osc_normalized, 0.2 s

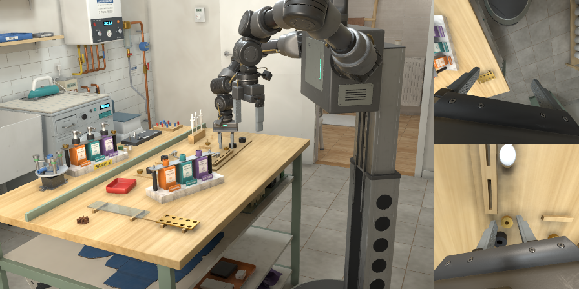R 408 -442 28, 0 0 -100, 97 -24 0, 42. L 420 291 335, 0 0 -100, -39 92 0, 110. Base. Camera 640 1662 709, -9 -95 -30, -99 10 -3

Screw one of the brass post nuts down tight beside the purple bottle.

[0.001, 0.000, -0.027, 0.000, 0.000, 0.000, 0.96, 0.000, 0.000, 0.000, 0.000, 0.000, 0.000, -1.00, 0.000, 0.000, 0.000]
